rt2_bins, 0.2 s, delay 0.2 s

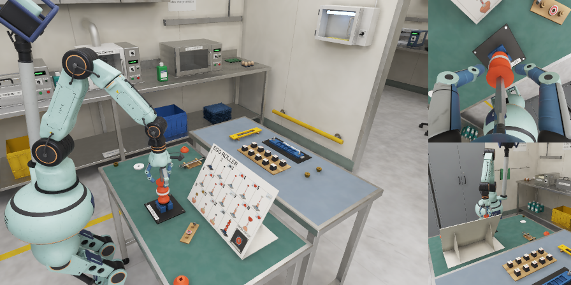R 327 -226 165, 1 -1 -100, -91 -42 -1, 61, tips 0 -38 147, 34 20 147, -34 19 147. Base. Camera -50 -1179 902, 49 72 -48, 83 -56 1

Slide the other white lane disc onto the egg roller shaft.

0 128 128 139 128 128 128 144 128 128 128 128 128 128 128 128 128 128 128 128
